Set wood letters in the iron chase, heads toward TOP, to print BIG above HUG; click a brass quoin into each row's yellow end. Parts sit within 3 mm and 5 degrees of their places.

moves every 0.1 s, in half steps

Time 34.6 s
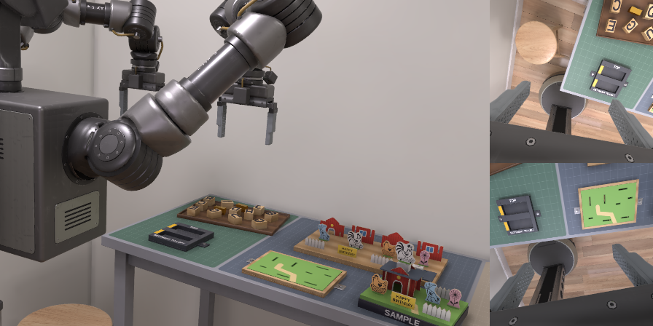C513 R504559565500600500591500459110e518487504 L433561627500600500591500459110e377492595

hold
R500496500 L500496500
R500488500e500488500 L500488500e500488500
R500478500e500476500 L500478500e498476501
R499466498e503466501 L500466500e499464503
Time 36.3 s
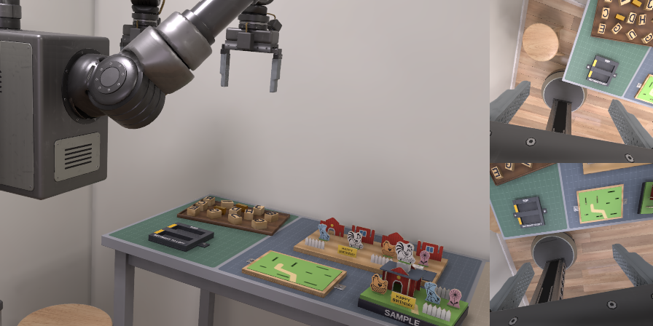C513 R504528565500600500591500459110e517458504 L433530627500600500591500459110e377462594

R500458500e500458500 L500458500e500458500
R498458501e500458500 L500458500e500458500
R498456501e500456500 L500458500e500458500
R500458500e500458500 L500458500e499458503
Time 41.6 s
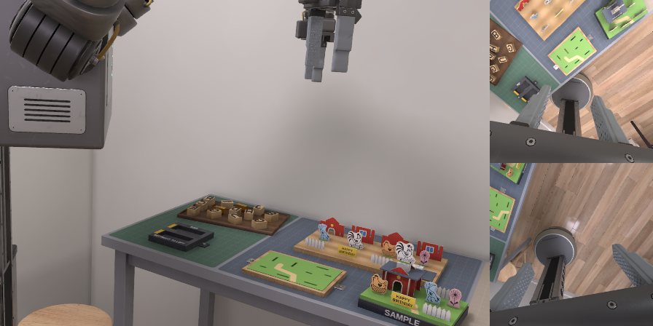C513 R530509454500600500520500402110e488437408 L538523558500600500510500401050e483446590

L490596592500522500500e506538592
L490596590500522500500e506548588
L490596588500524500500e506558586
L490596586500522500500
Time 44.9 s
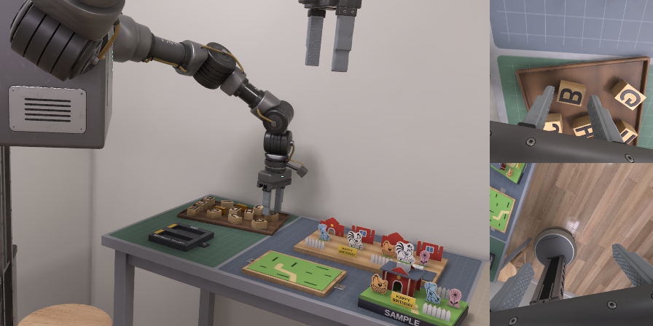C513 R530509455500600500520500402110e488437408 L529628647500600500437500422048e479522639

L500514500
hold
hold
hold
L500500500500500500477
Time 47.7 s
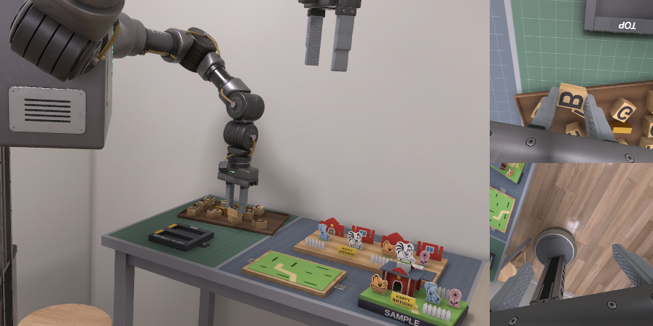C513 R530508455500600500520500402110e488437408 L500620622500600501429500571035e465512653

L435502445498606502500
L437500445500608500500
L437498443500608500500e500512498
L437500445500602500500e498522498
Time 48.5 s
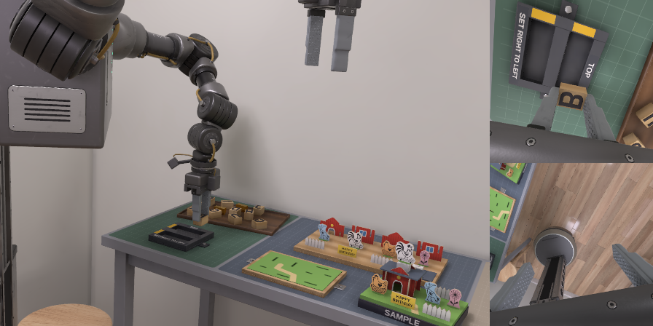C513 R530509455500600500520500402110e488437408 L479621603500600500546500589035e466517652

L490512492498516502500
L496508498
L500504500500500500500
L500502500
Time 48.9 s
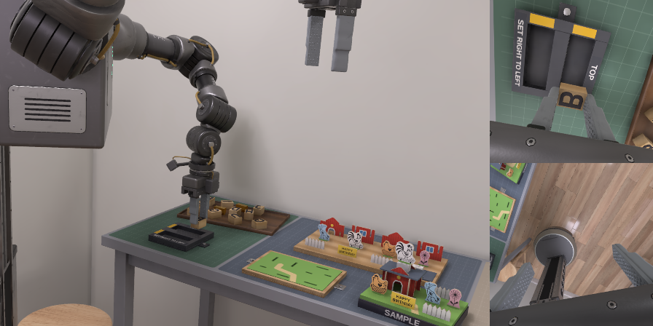C513 R530509455500600500520500402110e488437408 L478623602500600500549500587035e466518652

hold
hold
L500500500
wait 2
L498508500
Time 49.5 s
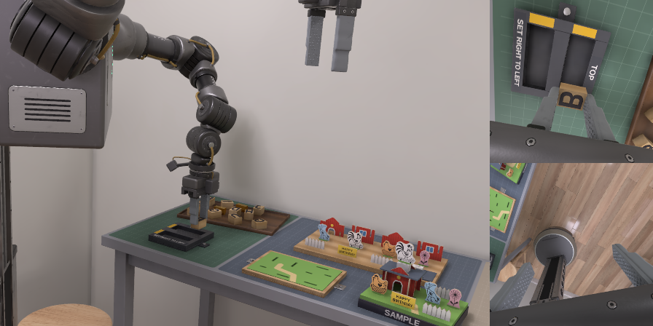C513 R530509455500600500520500402110e488437408 L478623602500600500549500587035e467518652

L498516498
L500518498
L502516500
L500514500
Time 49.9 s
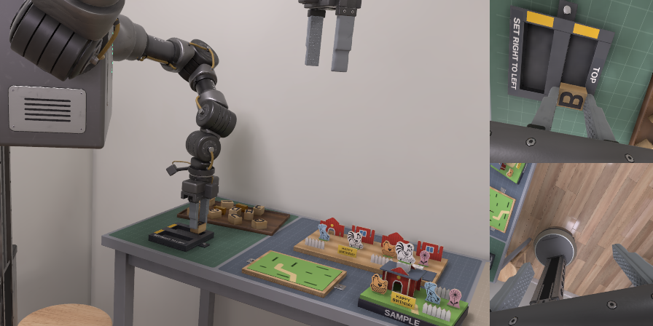C513 R530509455500600500520500402110e488437408 L478626602500600500549500587035e467521651

L498512500
L500512500
L502512500
L502512498
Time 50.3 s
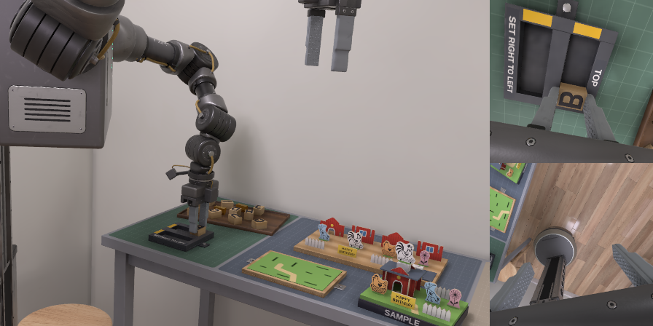C513 R530509455500600500520500402110e488437408 L478629602500600500549500587035e467523651

L502510498
hold
hold
hold
L500500500500500500513
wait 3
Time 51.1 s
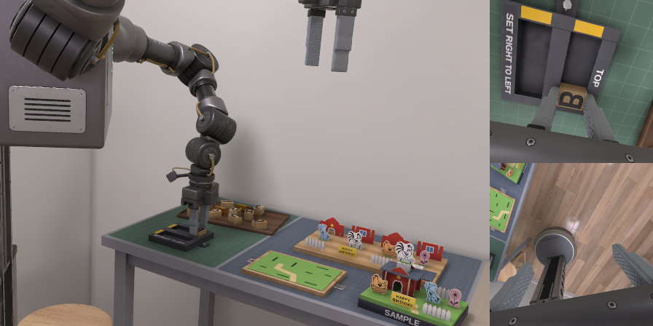C513 R530509455500600500520500402110e488437408 L478630602500600500549500587035e467524650

hold
hold
hold
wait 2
L500500500
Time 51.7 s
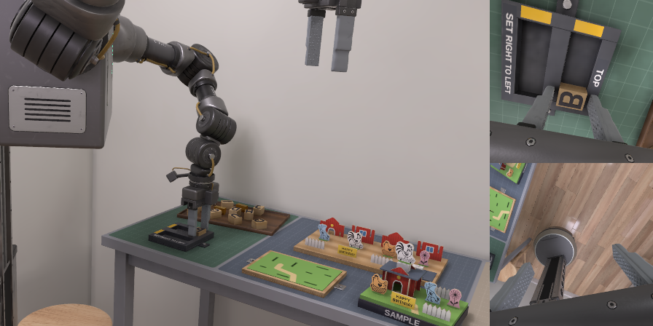C513 R530509455500600500520500402110e488437408 L478630602500600500549500587048e467524650

L500494500
L500482500
L502470506500494500500
L504464516500486500500
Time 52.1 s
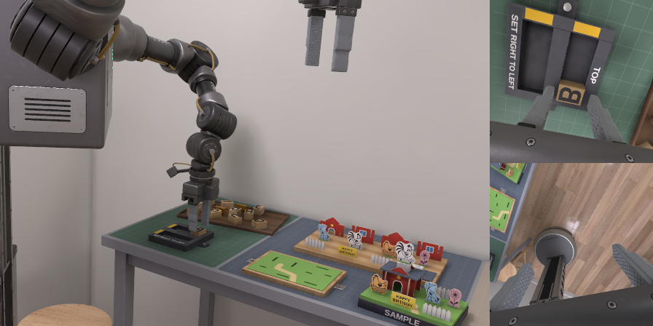C513 R530509455500600500520500402110e488437408 L478626603500600500547500588048e466522651

L507468534500468500500
L513478556500446500500e463470533
L520490580500424500500e449476539
L524496601500404500500e437486541
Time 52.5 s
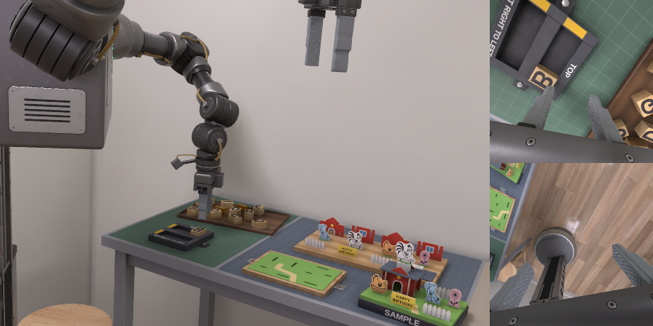C513 R530509455500600500520500402110e488437408 L482622616500600500506500600048e459516657

L526500613500392500500e435488539
L527500617500392500500e443490531
L529500615500392500500e458494521
L527500615502390500500
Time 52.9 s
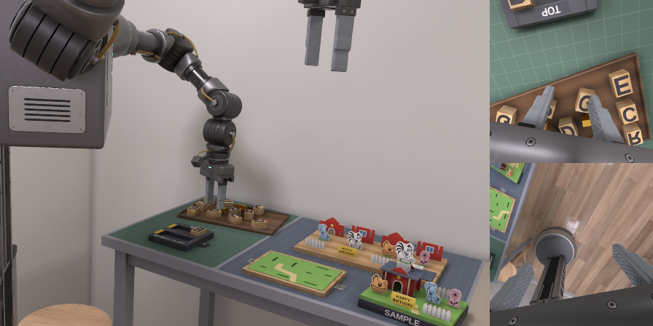C513 R530509455500600500520500402110e488437408 L487622640500600499433500575048e447514664

L528500613502392500500
L527500615502390500500
L526500607502398498500
L520500592502412500500
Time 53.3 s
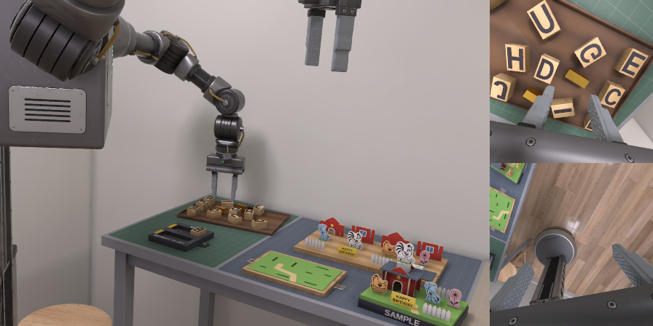C513 R530509455500600500520500402110e488437408 L493622662500600500400500509048e444516665

L516502570500432500500
L513508546500456500500
L507510524502476498500
L504510508
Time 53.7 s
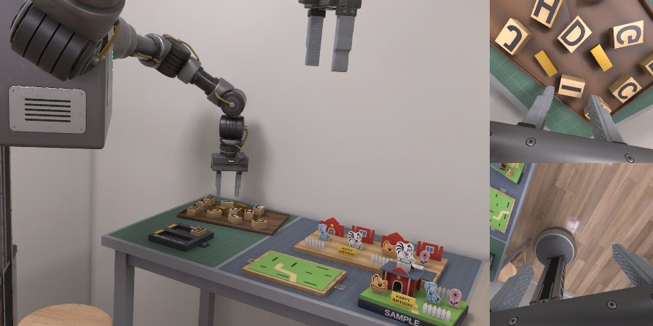C513 R530509455500600500520500402110e488437408 L495624671500600500402500480048e445518664

L500506502500498500500
L500502500
hold
hold
L500508498
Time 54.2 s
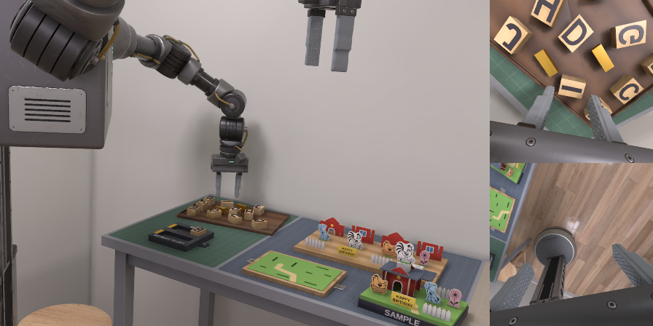C513 R530509455500600500520500402110e488437408 L495625671500600500402500480048e446519664

L500516496
L500522496e510506494
L500522498
L500520498
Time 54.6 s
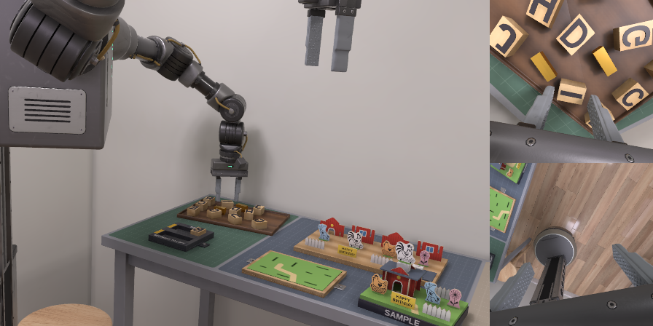C513 R530509455500600500520500402110e488438408 L495628670500600500402500480048e448520663

L500514500
L500506500
hold
L500500500502500500477
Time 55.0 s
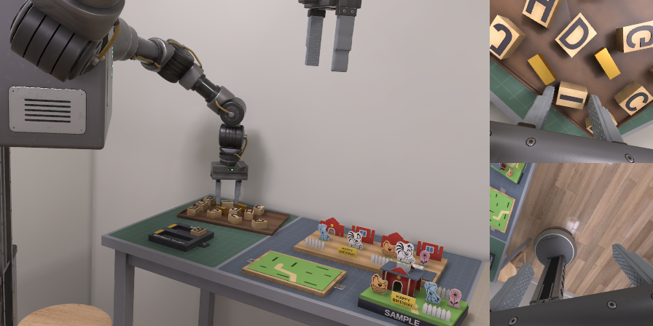C513 R530509455500600500520500402110e488438408 L495630670500600500402500480048e448522662

hold
hold
hold
hold
hold
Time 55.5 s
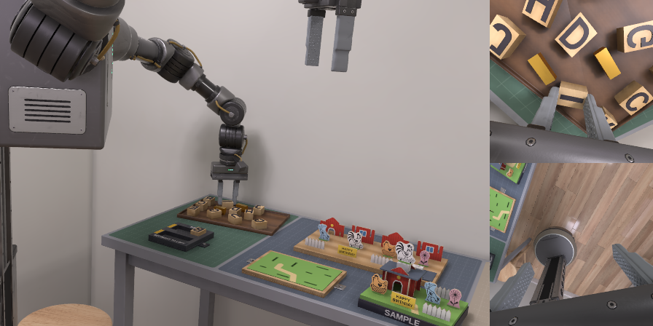C513 R530509455500600500520500402110e488438408 L495630670500600500402500480035e448522662

L500490500
L500480500
L500468500
L498464496
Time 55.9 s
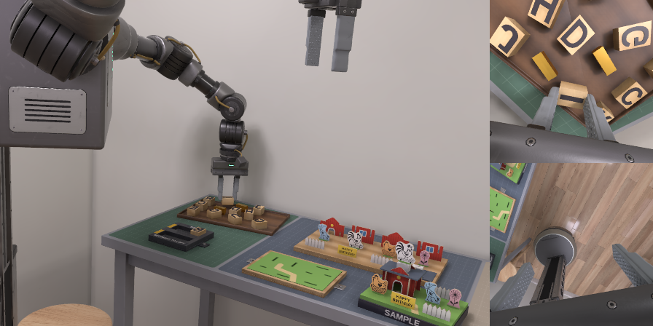C513 R530509455500600500520500402110e488438408 L495626670500600501402500480035e447520663

L494464488498496500500
L491472472498490500500
L481482448500480500500
L472492421500470500500
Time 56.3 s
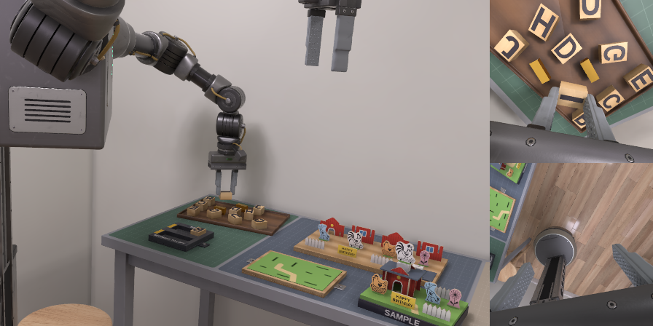C513 R530509455500600500520500402110e488438408 L492621663500600501405500470035e443516665

L460498395500460500500
L457498377500454500500e492506502
L453500369498450500500e502508498
L453500367498450500500
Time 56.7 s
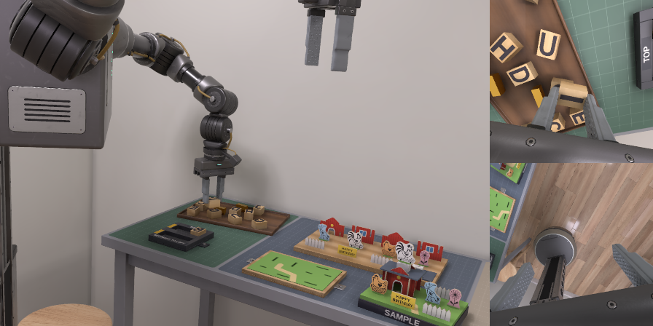C513 R530509455500600500520500402110e488437408 L483621638501600501419501441035e440518666

L453502367498450502500
L455502371498452502500
L460502387498456500500
L466500405498464500500
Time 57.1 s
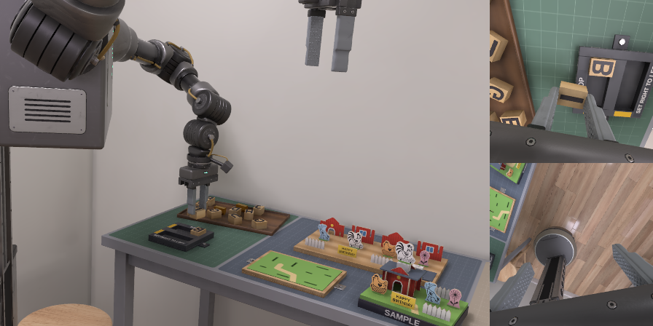C513 R530509455500600500520500402110e488437408 L475621613501600500442501418035e448523662

L474506431500474500500e545520473
L485510460500484502500
L494512482
L498512494
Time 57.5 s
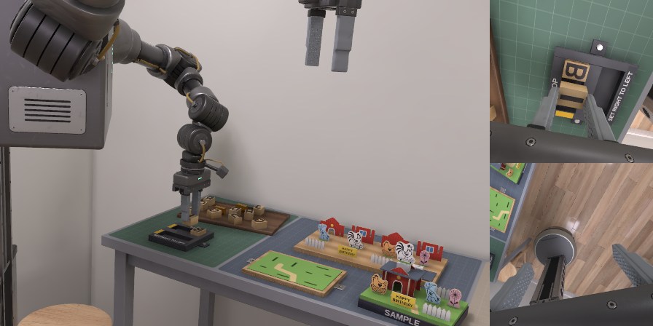C513 R530509455500600500520500402110e488437408 L472623605500600500450500413035e454527658

L500508500500498500500
L500504502
L500502500
hold
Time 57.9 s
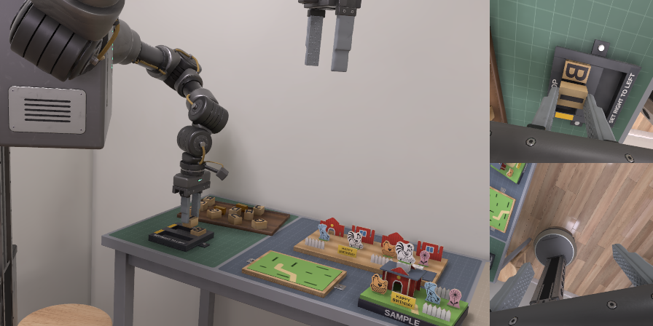C513 R530509455500600500520500402110e488437408 L472624606500600500451500413035e454528657

hold
hold
L498506500
L498512500500502498500
L500514500
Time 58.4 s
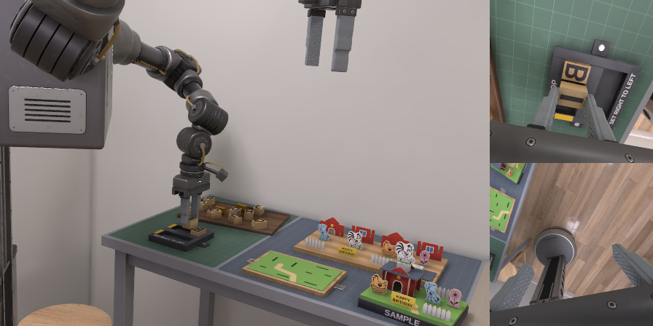C513 R530509455500600500520500402110e488437408 L472625605500600500451500413035e454529657

L500514500
L500512500
L500512500
L502512500
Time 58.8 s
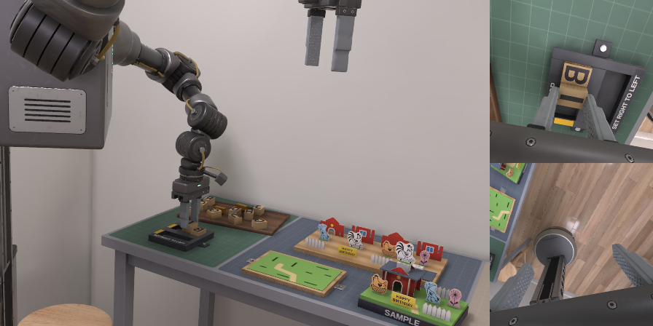C513 R530509455500600500520500402110e488437408 L472628606500600500450501413035e454530657

L502514500
L502512498
L502510498
hold
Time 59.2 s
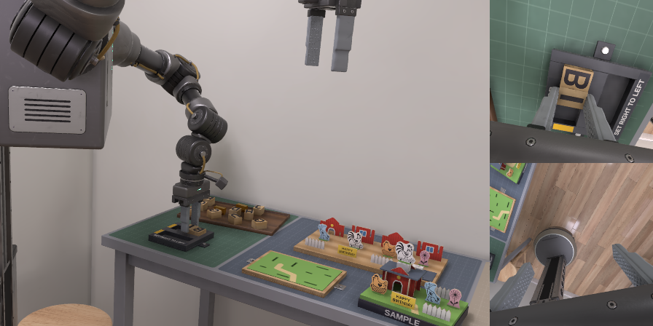C513 R530509455500600500520500402110e488437408 L472630605500600500450500413035e454532656

hold
hold
L500500500500500500513
hold
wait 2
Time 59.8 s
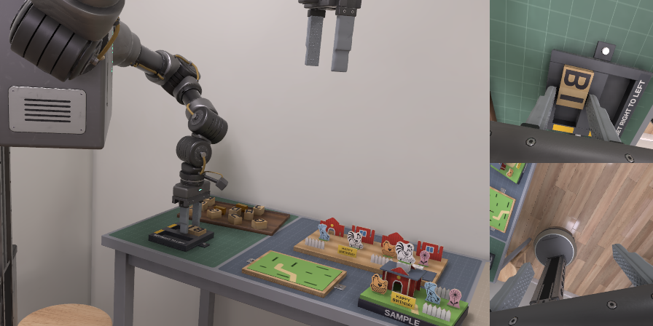C513 R530509455500600500520500402110e488437408 L472630605500600500450500413048e454532656

hold
hold
L500494500
L500482500
L502470504
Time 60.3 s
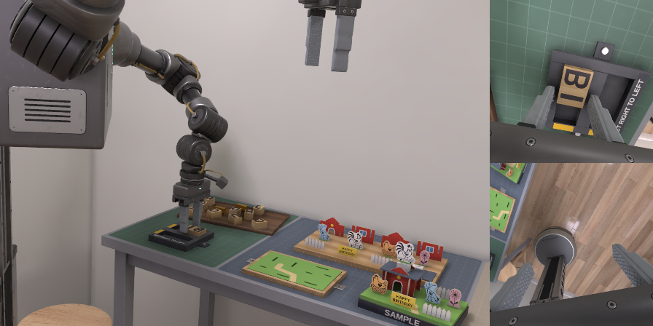C513 R530509455500600500520500402110e488437408 L472629605500600500450500413048e454531657

L504466514500504500500
L511468530500510500496
L517478550500516502500
L524488573500522500500
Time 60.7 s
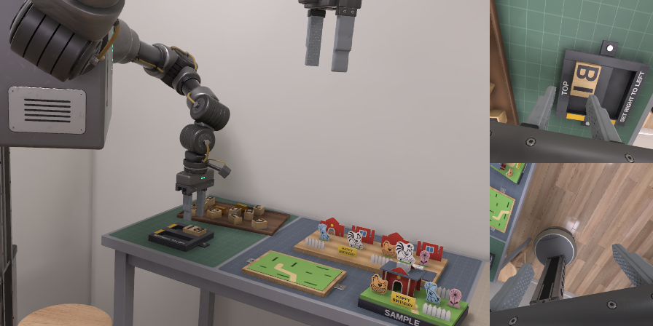C513 R530509455500600500520500402110e488437408 L474623611500600500445500417044e451526660

L530496591500526500500e457468527
L536500601500530500500
L538500601500530500500
L534500595500528500500
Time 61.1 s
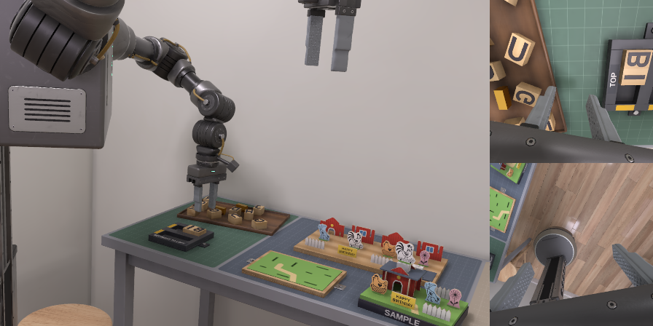C513 R530509455500600500520500402110e488437408 L481622631500600500430500429044e443521665

L528500583500526500500
L521502560502520498500
L515508542502514498500
L508510522
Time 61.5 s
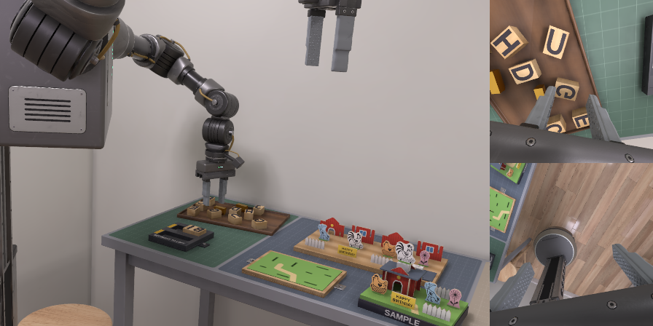C513 R530509455500600500520500402110e488437408 L486623644500600500420500440044e440519666

L504510508
L500506500
hold
hold
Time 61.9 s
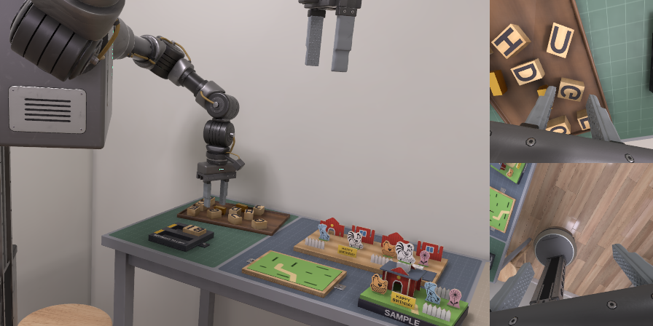C513 R530509455500600500520500402110e488437408 L486625645500600500419500441044e441520666

L500500500
hold
L502504500
L502512500
L502518498
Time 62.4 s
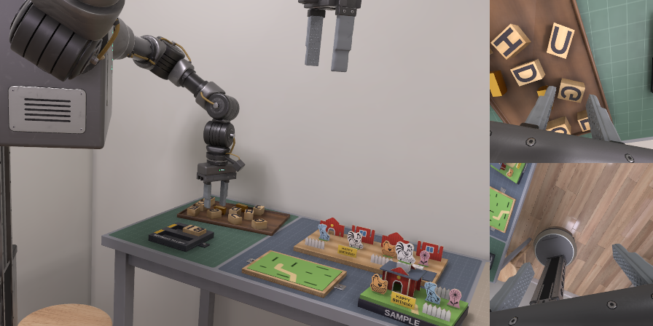C513 R530509455500600500520500402110e488437408 L487626645500600500419500441044e441521665

L500522500
L500522500
L500518500
L500510500
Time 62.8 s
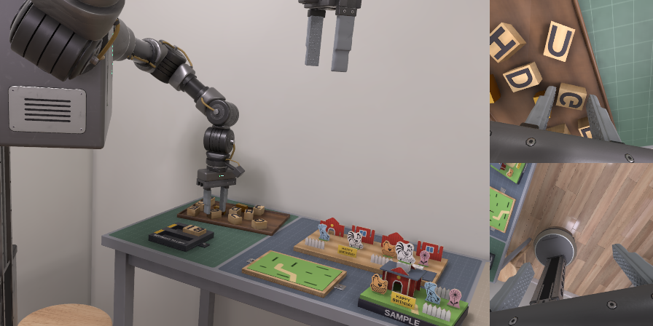C513 R530509455500600500520500402110e488437408 L487630645500600500419500441044e442523664

hold
hold
L500498500500500500481
hold
L500500500
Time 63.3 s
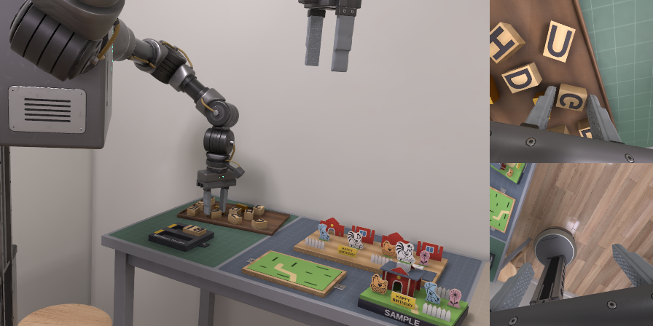C513 R530509455500600500520500402110e488437408 L487630645500600500419500441038e442523664

hold
hold
hold
L500492500
L500482500
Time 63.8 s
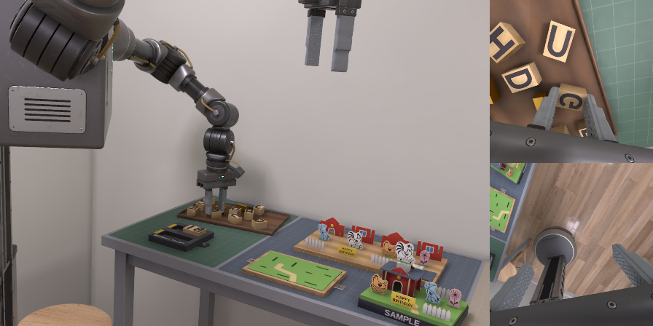C513 R530509455500600500520500402110e488437408 L487630645500600500419500441035e442523664

L500470500
L498462498e496476506
L496464490500498500500
L490472480500494500500
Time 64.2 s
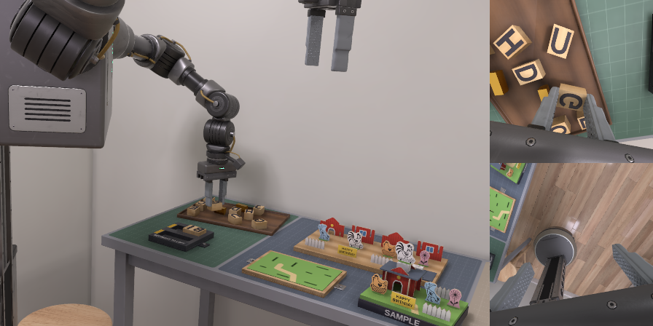C513 R530508455500600500520500402110e488437408 L486623645500600500420501440035e441519666

L479482462500488500500
L469490443500482500500
L460496425498476500500
L454498413498472502500
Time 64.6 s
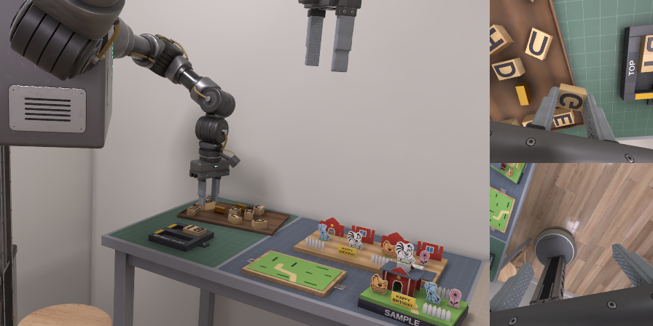C513 R530509455500600500520500402110e488437408 L481621634501600500428501431035e440519666

L450500407500470502500
L452500407500470500500e532518485
L456500415500472500500
L464500431498476500500
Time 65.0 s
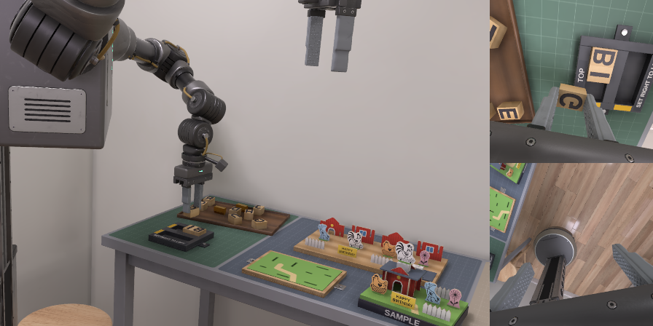C513 R530509455500600500520500402110e488437408 L471620615501600501443501418035e446523663

L473506453498484502500
L483512472498490500500
L492514486500494500500
L498512494500498500500
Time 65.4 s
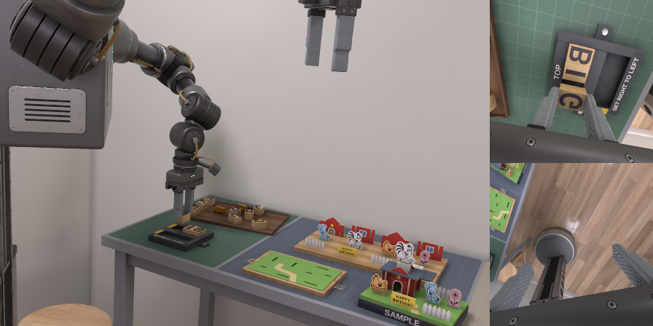C513 R530509455500600500520500402110e488437408 L467622608500600500451500413035e449527661

L502506500
L500504502
hold
hold
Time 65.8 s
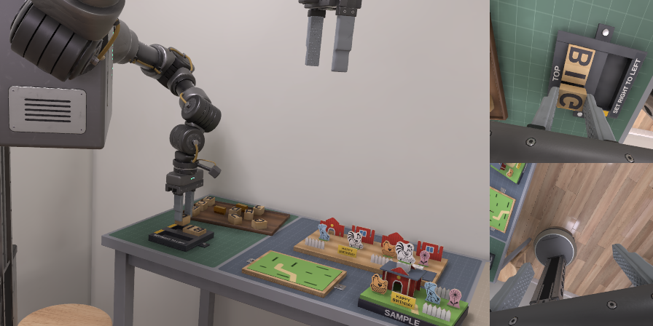C513 R530509455500600500520500402110e488437408 L467624608500600500451500413035e449527660

L500500500
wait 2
L500506500
L500512500
L500516500
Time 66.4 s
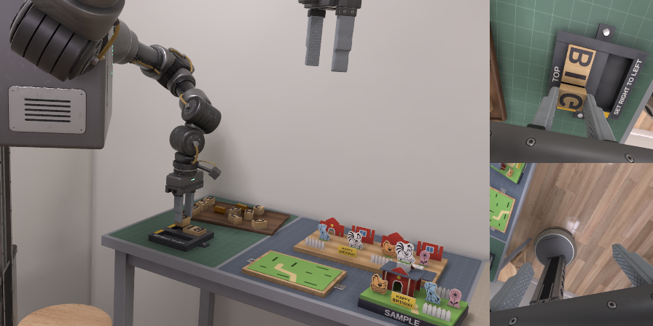C513 R530509455500600500520500402110e488437408 L467625608500600500451500413035e449528660

L500514500
L500512498
L500512500
L500514500
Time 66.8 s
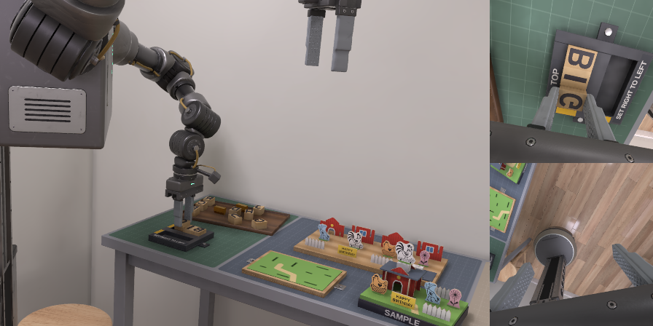C513 R530509455500600500520500402110e488437408 L467628608500600500451500413035e449530660

L502514500
L502512498
L502508498
hold
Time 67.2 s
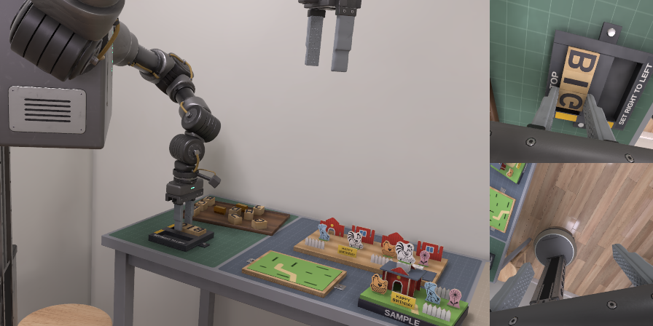C513 R530509455500600500520500402110e488437408 L467630608500600500451500413035e449532659

hold
L500502500500500500513
hold
hold
